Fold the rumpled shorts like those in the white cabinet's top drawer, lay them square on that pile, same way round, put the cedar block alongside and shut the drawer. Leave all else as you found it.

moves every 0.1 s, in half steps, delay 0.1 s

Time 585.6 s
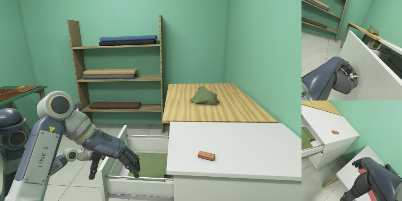C518 R471589368500600500598500521096t515488623i521606624m504606625r487607622l472604602e437594309 L436669506586550490488500401018t517468623i522438624m504432626r488440622l472439609e337670431

L479496504
L479496504
L481498505
L481498505
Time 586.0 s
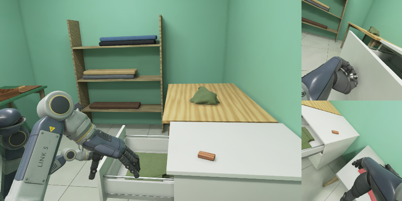C518 R471589368500600500598500521096t515488623i521606624m504606625r487607622l472604602e437594309 L434669506586550490488500401018t517468623i522438624m504432626r488440622l472439609e336669430

L481496505
L481496505
L481498505
L481498505
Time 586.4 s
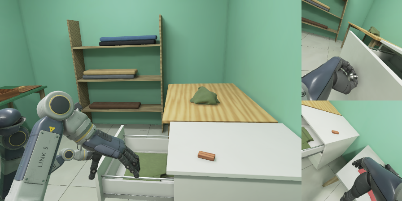C518 R471589368500600500598500521096t515488623i521606624m504606625r487607622l472604602e437594309 L431669507586550490488500401018t517468623i521439624m504432626r488440622l472439609e336669429

L481496505
L481496505
L481496505
L479496504
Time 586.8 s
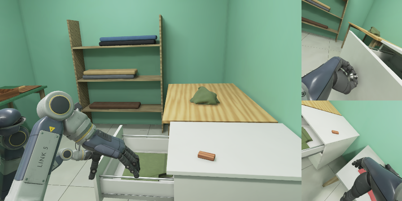C518 R471589368500600500598500521096t515488623i521606624m504606625r487607622l472604602e437594309 L429669507586550490488500401018t517468623i521439624m504432626r488440622l472439609e335669427

L479496504
L481496505
L481496505
L481498505
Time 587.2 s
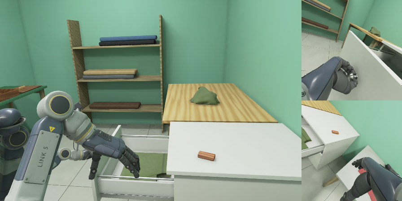C518 R471589368500600500598500521096t515488623i521606624m504606625r487607622l472604602e437594309 L426669507586550490488500401018t517468623i521438624m504431626r488440622l472439609e335668426

L481496505
L481496505
L481496505
L479496504
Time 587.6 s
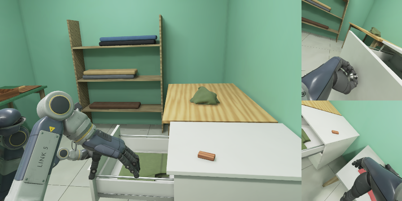C518 R471589368500600500598500521096t515488623i521606624m504606625r487607622l472604602e437594309 L424669508586550490488500401018t517468623i521438624m504432626r488440622l472439609e334668425

L479496504
L479496504
L481496505
L481496505
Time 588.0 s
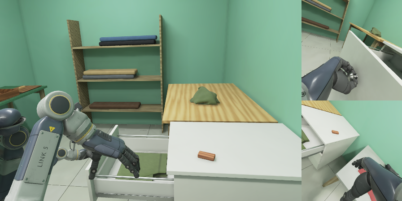C518 R471589368500600500598500521096t515488623i521606624m504606625r487607622l472604602e437594309 L421669508586550490488500401018t517468623i521438624m504431626r488440622l472439609e334667423

L481496505
L481496505
L481496505
L481496505
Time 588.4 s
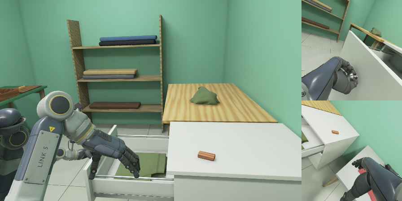C518 R471589368500600500598500521096t515488623i521606624m504606625r487607622l472604602e437594309 L419669508586550490488500401018t517468623i521439624m504432626r488440622l472439609e334667423

L479496504
L479496504
L481496505
L481496505
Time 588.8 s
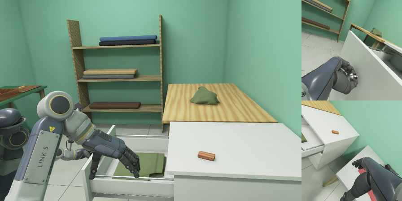C518 R471589368500600500598500521096t515488623i521606624m504606625r487607622l472604602e437594309 L416669509586550490488500401018t517468623i521438624m504431626r488440622l472439609e333667421

L481496505
L481496505
L481496505
L479496504
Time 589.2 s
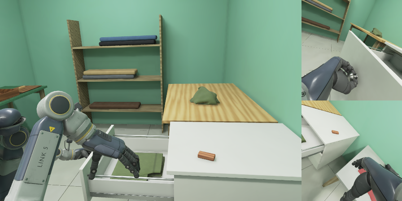C518 R471589368500600500598500521096t515488623i521606624m504606625r487607622l472604602e437594309 L414669509586550489488500401018t517468623i521438624m504432626r488440622l472439609e333666420

L479496504
L481496505
L481496505
L479496504
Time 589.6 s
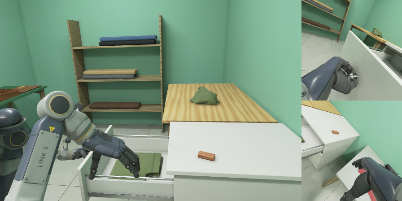C518 R471589368500600500598500521096t515488623i521606624m504606625r487607622l472604602e437594309 L411669509586550489488500401018t517468623i521439624m504432626r488440622l472439609e333666420

L479496504
L481496505
L481496505
L479496504
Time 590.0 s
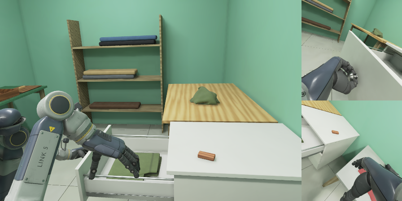C518 R471589368500600500598500521096t515488623i521606624m504606625r487607622l472604602e437594309 L409669509586550489488500401018t517468623i521439624m504432626r488440622l472439609e333666419

L479496504
L481496505
L482496503
L482496503
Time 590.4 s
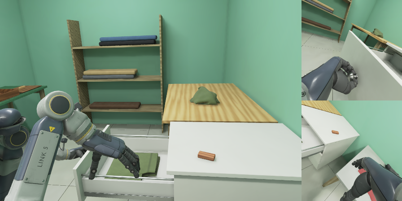C518 R471589368500600500598500521096t515488623i521606624m504606625r487607622l472604602e437594309 L406669510586550490488500401018t517468623i521439624m504432626r488440622l472439609e333666418

L481496505
L479496504
L479498504
L479498504
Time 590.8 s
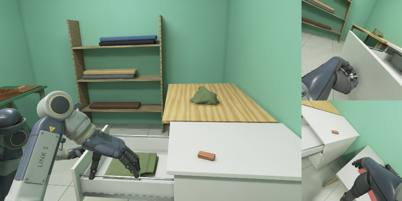C518 R471589368500600500598500521096t515488623i521606624m504606625r487607622l472604602e437594309 L404669510586550490488500401018t517468623i521439624m504432626r488440622l472439609e333665417

L481498505
L484498504
L486498504
hold
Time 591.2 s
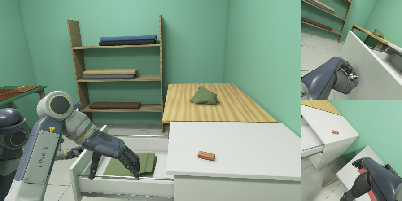C518 R471589368500600500598500521096t515488623i521606624m504606625r487607622l472604602e437594309 L401669510586550490488500401018t517468623i521439624m504432626r488440622l472439609e333665417

hold
L497500501500500500500
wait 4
L498500499
hold
hold
hold
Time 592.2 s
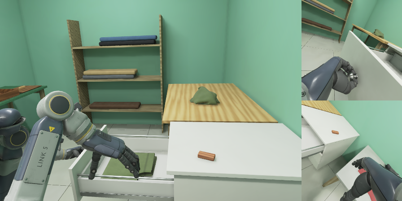C518 R471589368500600500598500521096t515488623i521606624m504606625r487607622l472604602e437594309 L401669510586550490488500401019t517469623i521438624m503431626r488440622l472439609e333665417

Lt500483494i499509497m500507497
Lt500496499i500502500m500502500
Lt500501500i500499500m500499500r500499500l500499500
Lt500502500i500498500m500498500r500497500l500497500
Lt500503500i500496500m500497499r500496500l500496500
Lt499506500i500494500m500495499r500492500l500492500
Lt498516500i500483501m501488499r500485500l501486500
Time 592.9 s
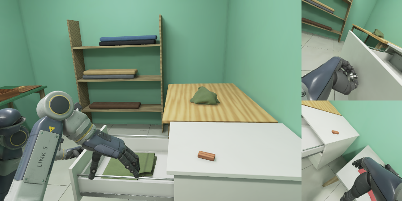C518 R471589368500600500598500521096t515488623i521606624m504606625r487607622l472604602e437594309 L401669510586550490488500401026t517472624i522436624m503428626r488436622l472434609e333665417

Lt498522500i499474501m501482499r500480500l499476500
L499498502t499523501i499468499m501483500r500476500l499479499
Li499471497m500489500r500482500l501487498
Li500490499m500495500l501494498
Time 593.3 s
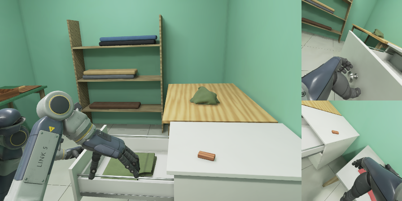C518 R471589368500600500598500521096t515488623i521606624m504606625r487607622l472604602e437594309 L401669510586550490488500401078t516498625i521401624m504408626r488409622l472410609e333665417

Li500504502
Li500509503
hold
Li500503500
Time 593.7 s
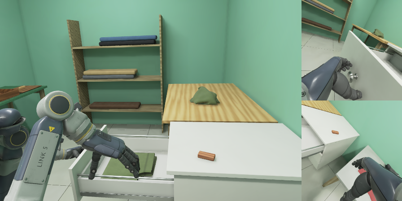C518 R471589368500600500598500521096t515488623i521606624m504606625r487607622l472604602e437594309 L401669510586550490488500401079t516500625i520405626m504407625r488406622l472406607e333665417

hold
Lt499500500
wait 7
L497498501
L489492503
L480486502
L477482503
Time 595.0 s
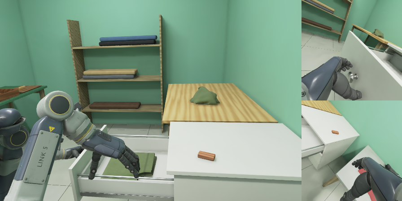C518 R471589368500600500598500521096t515488623i521606624m504606625r487607622l472604602e437594309 L400668511586550490488500401078t515500625i521407625m504407625r488406622l472406607e334665417

L476478502
L475476504
L477478503
L483482502
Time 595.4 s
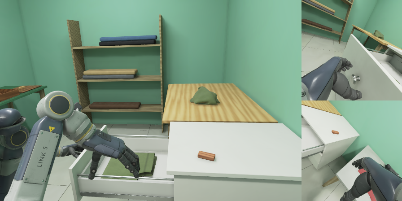C518 R471589368500600500598500521096t515488623i521606624m504606625r487607622l472604602e437594309 L395664511586550490488500401078t515500625i521407625m504407625r488406622l472406607e335666418

L487488502
hold
L497498501
hold
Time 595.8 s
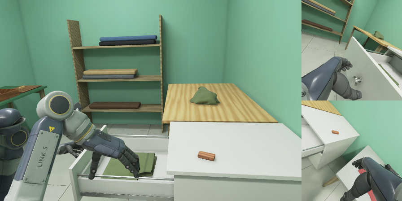C518 R471589368500600500598500521096t515488623i521606624m504606625r487607622l472604602e437594309 L393661511586550490488500401078t515500625i521407625m504407625r488406622l472406607e337667419

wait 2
R497492501e499492497 L498494499e499492497
R497484501e499484497 L498484499e499482497
R498474499e500476500 L498474499e499474497
R498466499e500468500 L497466501e498466499
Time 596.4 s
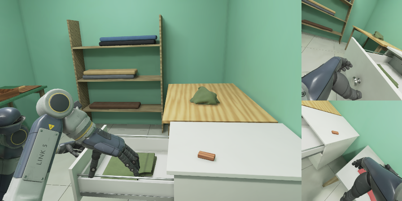C518 R471587368500600500598500521096t515488623i521606624m504606625r487607622l472604602e437590309 L393659511586550490488500401078t515500625i521407625m504407625r488406622l472406607e337663419

R497456501e500458500 L499458502e500460500
R497448501e501452503 L500450500e502458501
R498446499e501450503 L498446499e502460504
R498452499e500454500 L497450501e501460503
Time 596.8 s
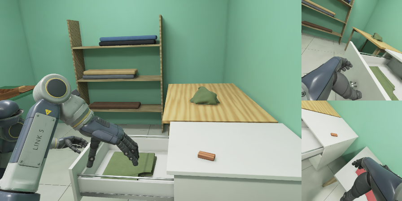C518 R471577368500600500598500521096t515488623i521606624m504606625r487607622l472604602e437580309 L393649511586550490488500401078t515500625i521407625m504407625r488406622l472406607e337654420

R497454501e500456500 L497454501e500458500
R497456501e500458500 L500456500e499456497
R498456499e500458500 L500456500e499456497
R498456499e500458500 L498458499e499456497
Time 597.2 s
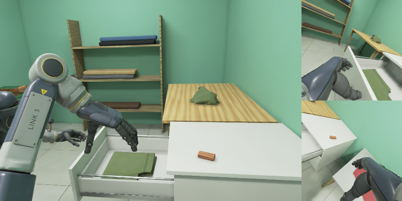C518 R471567368500600500598500521096t515488623i521606624m504606625r487607622l472604602e437570309 L393639511586550490488500401078t515500625i521407625m504407625r488406622l472406607e337645420

R498454499e500456500 L497456501e499458497
R497454501e500456500 L497456501e500458500
R497456501e500456500 L498456499e500458500
R497460501e500460500 L498458499e499458497
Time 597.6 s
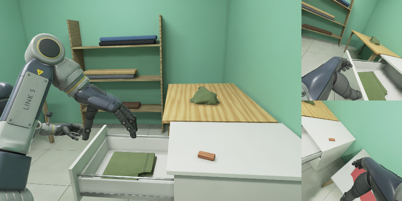C518 R471557368500600500598500521096t515488623i521606624m504606625r487607622l472604602e437560309 L393629511586550490488500401078t515500625i521407625m504407625r488406622l472406607e337635420

R498458499e500460500 L500458500e499458497
R498456499e500460500 L499458502e498458499
R497454501e500456500 L497456501e500458500
R497456501e500458500 L497456501e501458498
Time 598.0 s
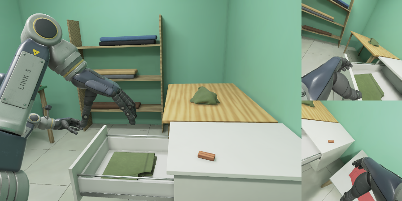C518 R471549368500600500598500521096t515488623i521606624m504606625r487607622l472604602e437554309 L393621511586550490488500401078t515500625i521407625m504407625r488406622l472406607e337628420

R497458501e500460500 L498458499e499456497
R498456499e500458500 L498456499e499456497
R498454499e500456500 L498454499e500456500
R497454501e500456500 L497454501e500458500
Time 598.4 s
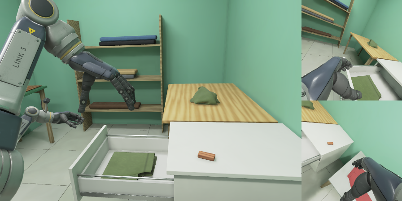C518 R471538368500600500598500521096t515488623i521606624m504606625r487607622l472604602e437541309 L393610511586550490488500401078t515500625i521407625m504407625r488406622l472406607e337616420

R497458501e500460500 L497460501e499458497
R497466501e499466497 L499468502e497456494
R497478501e499476497 L500478500e497464494
R498488499 L498488499e498482496
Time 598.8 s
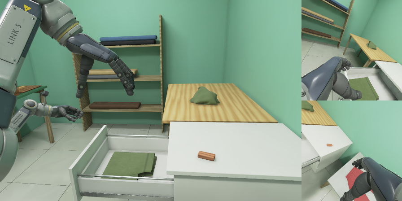C518 R471530368500600500598500521096t515488623i521606624m504606625r487607622l472604602e437534309 L393602512586550490488500401078t515500625i521407625m504407625r488406622l472406607e337607419

hold
hold
hold
hold
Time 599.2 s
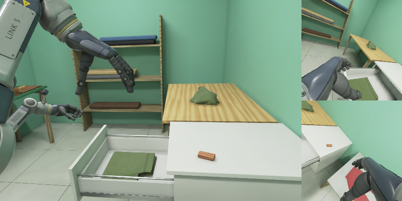C518 R471530368500600500598500521096t515488623i521606624m504606625r487607622l472604602e437534309 L393602511586550490488500401078t515500625i521407625m504407625r488406622l472406607e337606419

R496500500 L499494497502500501500t500508500i500492500m500491500r500492500l500493497
R494504499501500498500e494498487 L504492493505504503500t500512498i501488499m500487500r500487500l500492496
R493508496e488494477 L510490487507508504500l500492496
R491512495499500497500e488498477 L512486484509510505500l500494497
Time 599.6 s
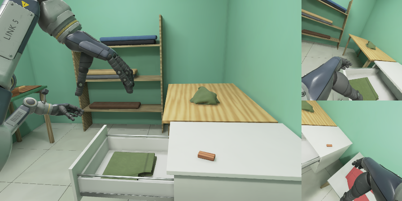C518 R471531368500600500598500521096t515488623i521606624m504606625r487607622l472604602e435533306 L394600510584552489485503401096t515510624i521395625m504395626r488394622l472399604e336606419

R489516496500500496500e489504480 L514484480512512507500
R487518495502500497500e486508476 L517482478513514510500
R488522493502500497500e482504471 L522480474515516511500
R486524492500500496500e477502464 L526476471516518512500
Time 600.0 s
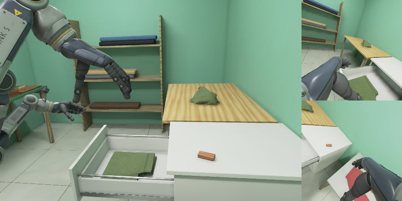C518 R469535367503600501598497521096t515488623i521606624m504606625r487607622l472604602e433534302 L398598506580558486476510403096t515512623i521395624m504394626r488393622l472396603e335606419

R483526493501500494500e474498464 L525474468518520513500
R483526493501500494500e471496462 L526474467518520513500
R485526494501500494500e472496465 L527474469519520511500
R485526494e480510475 L525476468519520511500
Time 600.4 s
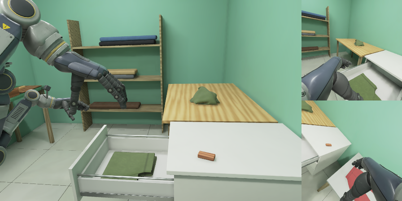C518 R466541365508600501597492521096t515488623i521606624m504606625r487607622l472604602e426533293 L404592498571569484459521411096t515512623i521395624m504394626r488393622l472396603e335608424

R485526494502500497500e485522482 L525474468518520513500
R486526492501500494500e483522481 L528476468518520513500
R484526491501500494500e484526484 L528474468518520513500
R483526493500500496500e486526485 L525474468518520513500
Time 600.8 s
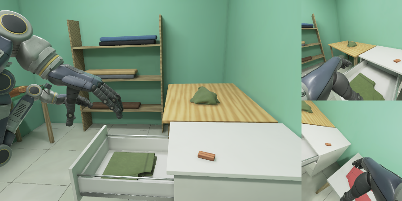C518 R464547364511599502597488521096t515488623i521606624m504606625r487607622l472604602e423537290 L410588492562577484446527420096t515512623i521395624m504394626r488393622l472396603e336609428

R485526494500500496500 L525474468518520513500
R485526494501500494500 L526476467518520513500
R483528493501500494500 L526476467518520513500
R483526493 L526476467518520513500
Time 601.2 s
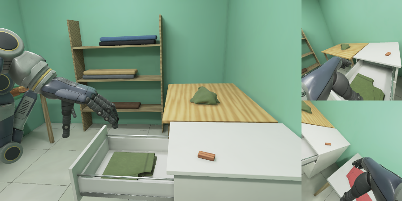C518 R461554362516599503597484521096t515488623i521606624m504606625r487607622l472604602e419544286 L416582484550585487430531436096t515512623i521395624m504394626r488393622l472396603e345611441

R486526492500500496500 L526476467518520513500
R485526494501500494500 L526476467518520513500
R485526494501500494500 L525474468519520511500
R483528493500500496500 L526474467519520511500
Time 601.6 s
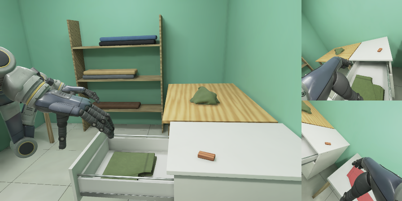C518 R458560360520598504596480520096t515488623i521606624m504606625r487607622l472604602e414550283 L422577476540591493419532452096t515512623i521395624m504394626r488393622l472396603e357610451

R484528491500500496500 L526476467518520513500
R486526492503498495500e468526488 L525476468516518512500
R488524493502500497500 L524478470515516511500
R487520495500500496500 L520480473513516510500
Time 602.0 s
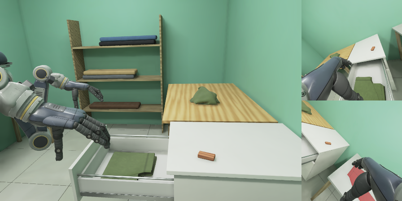C518 R456566358523597505595477520096t515488623i521606624m504606625r487607622l472604602e408556280 L427572470531595500410530468096t515512623i521395624m504394626r488393622l472396603e371606459

R489516496500500496500 L517484478511514509500e534478533
R490512497 L513488482510512506500e518480545
R492508498501500498500 L507490488507508504500e506480550
R494506499 L504492493505504503500e500482548
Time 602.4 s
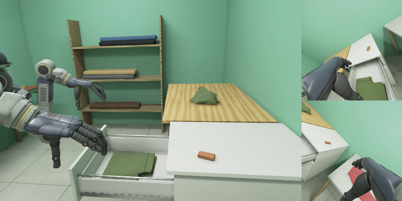C518 R454569358525597506595474520096t515488623i521606624m504606625r487607622l472604602e404560279 L431570466526596505406527478096t515512623i521395624m504394626r488393622l472396603e377601468

R496504500 L502496497e496488530
L498500499500502500500
L498500499
hold
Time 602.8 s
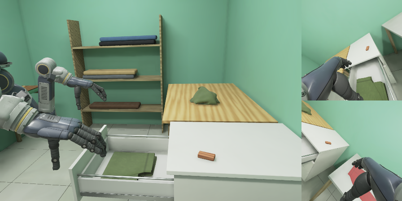C518 R454570358525597506594474520096t515488623i521606624m504606625r487607622l472604602e403561279 L431569465525597506406526479096t515512623i521395624m504394626r488393622l472396603e376600472

hold
hold
R497498501
hold
hold
R497498501
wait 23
B500501500
B500505499
